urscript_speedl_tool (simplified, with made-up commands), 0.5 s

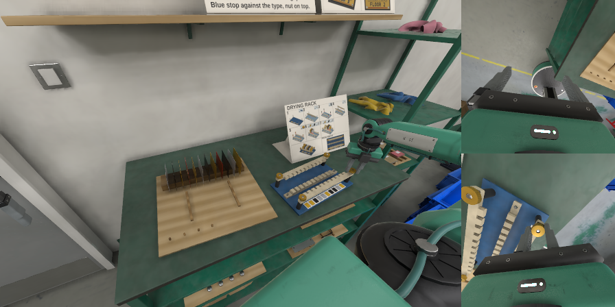R 535 538 567, -1 100 0, 93 1 -36, 27. L -509 361 186, 0 100 0, 85 0 53, 110. Base. Head -32 38. Camera 625, 0 62 78, 100 0 0

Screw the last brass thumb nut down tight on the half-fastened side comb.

right: speedl(in_tool([0.000, 0.000, -0.001, 0.01, 0.01, 2.09]), a=5)
right: rq_move(220)
left: speedl(in_tool([0.000, 0.000, 0.000, 0.00, 0.00, 0.00]), a=5)
left: rq_move(0)
set_base([0.000, 0.000, 0.000])
set_head([0.00, 0.00])
